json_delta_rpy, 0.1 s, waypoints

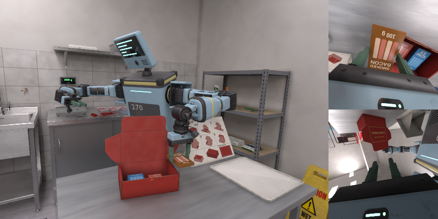R 415 -232 313, 0 98 -20, -100 -1 -4, 31. L 414 426 129, -1 0 -100, 83 -56 0, 74. Base. Camera 1167 749 480, -87 -47 -16, -48 88 3

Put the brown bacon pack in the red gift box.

{"right": {"position": {"x": -0.1, "y": 0.1, "z": 0.5}, "rotation": {"roll": -0.4, "pitch": 0.1, "yaw": 0.0}}, "left": {"position": {"x": 24.1, "y": -26.0, "z": -1.1}, "rotation": {"roll": 0.1, "pitch": 0.0, "yaw": -3.5}, "grip": 0.65}, "base": {"forward": 0.1, "left": 0.0, "turn_left": 0.0}}
